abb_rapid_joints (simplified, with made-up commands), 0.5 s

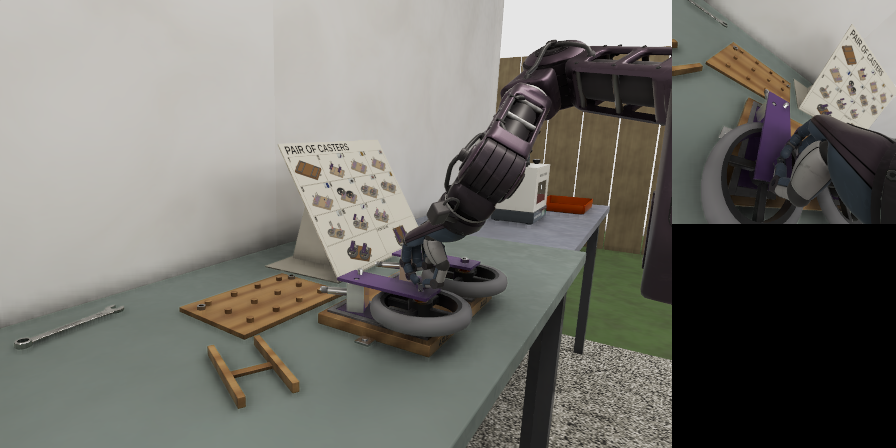R joints 104 27 -125 134 46 -81 127, 417 -60 78, 1 0 -100, 99 -17 1, 4, tips 14 26 90, 15 48 92, 5 38 53, -9 35 47, -18 35 43. Torso joints 641. Base. Camera 18 457 307, 73 -65 -21, -66 -75 1
MoveAbsJ [104.1,27.1,-124.5,133.7,45.5,-80.7,126.6], v10, fine, tool0;
g_MoveTo 3.8;
Set_thumb [14.4,26.4,89.8];
Set_index [15.3,47.8,91.8];
Set_middle [5.2,37.7,52.8];
Set_ring [-8.8,35.5,47.1];
Set_little [-18.3,35.5,42.9];
Set_torso [641.2];
Set_base [0.0,0.0,0.0];

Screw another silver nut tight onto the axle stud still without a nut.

MoveAbsJ [106.4,27.4,-127.4,134.4,43.8,-76.7,124.9], v30, fine, tool0;
g_MoveTo 12.2;
Set_thumb [13.5,20.2,90.9];
Set_index [14.3,56.1,91.9];
Set_middle [5.2,37.7,53.8];
Set_ring [-8.6,35.0,48.3];
Set_little [-18.3,34.5,43.9];
Set_base [0.1,-0.1,0.0];
